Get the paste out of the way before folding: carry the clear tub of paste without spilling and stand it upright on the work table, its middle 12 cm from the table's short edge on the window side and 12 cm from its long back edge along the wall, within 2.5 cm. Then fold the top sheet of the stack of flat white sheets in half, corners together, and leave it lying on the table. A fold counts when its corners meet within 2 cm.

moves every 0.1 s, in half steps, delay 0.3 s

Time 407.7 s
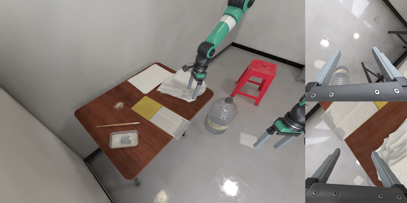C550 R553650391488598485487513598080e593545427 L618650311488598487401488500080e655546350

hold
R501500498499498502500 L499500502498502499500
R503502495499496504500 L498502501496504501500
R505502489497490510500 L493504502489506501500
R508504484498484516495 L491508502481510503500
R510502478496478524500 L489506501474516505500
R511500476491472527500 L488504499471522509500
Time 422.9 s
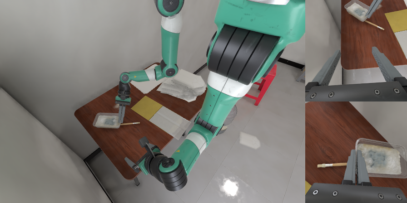C550 R450674361482575436402483507002e519615406 L481647306449569551571500571080e550614319

R417508571502516501500
R438522554502512501500
R454536540501510502500
R474544522
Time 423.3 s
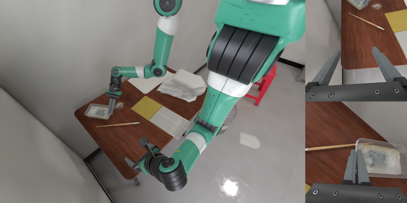C550 R432674375475575439403483518002e505614407 L481647306449569551571500571080e550614319

R489546511
R497540503
R499532502500500500524
R500518500
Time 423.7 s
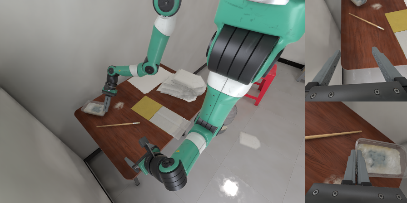C550 R423679383471575441405483524002e497612409 L481647306449569551571500571080e550614319

R500508500
hold
hold
hold
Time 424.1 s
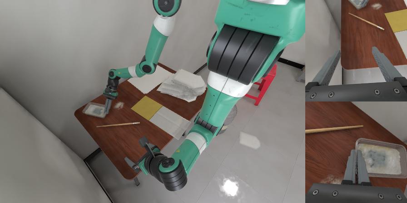C550 R423685383471575441405482524003e494611410 L481647306449569551571500571080e550614319

hold
hold
hold
hold
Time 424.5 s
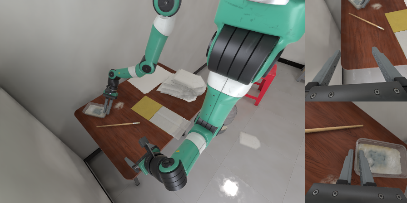C550 R423685383471575441405482524021e494611410 L481647306449569551571500571080e550614319

R499488502
R500472506
R502450515501504498500
R503436528501508498505
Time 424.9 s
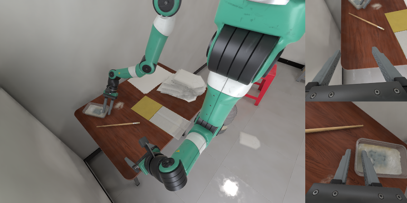C550 R423685383471575441405482524026e494612410 L481647306449569551571500571080e550614319

R501448550501520498500
R498468572499532498509
R495490588499542498500
R496500594499546498505
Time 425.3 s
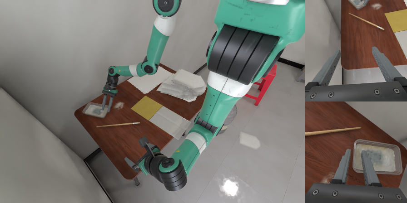C550 R423678385470576442405483526026e497612410 L481647306449569551571500570080e550614319

R498504595499548498500
R500504595499548498500
R504504594497548497500
R508504595499548498500
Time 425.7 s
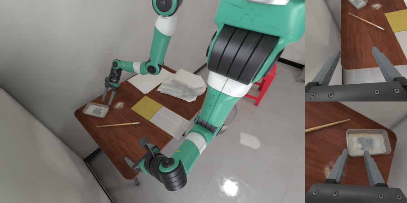C550 R422674398460576448412484545040e502613411 L481647306449569551571500570080e550614319

R512504596498548499500
R518504596498548499500
R521502594498546499500
R525500593496546499500
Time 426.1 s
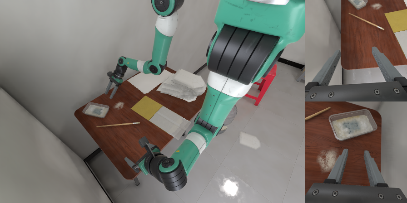C550 R422675414448576460428487568040e506614411 L481647306449569551571500570080e550614319

R530500591496546499500
R534502590498548499500
R539500589498548499500
R541500587498548499500
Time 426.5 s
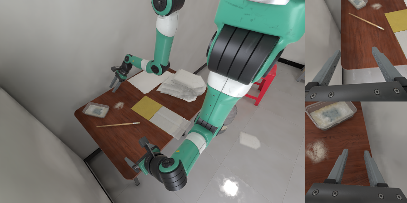C550 R426675430439575474449488585040e509614410 L481647306449569551571500570080e550614319

R546498585498548501500
R550498584498548501500
R555498581497548503500
R558498579497548503500
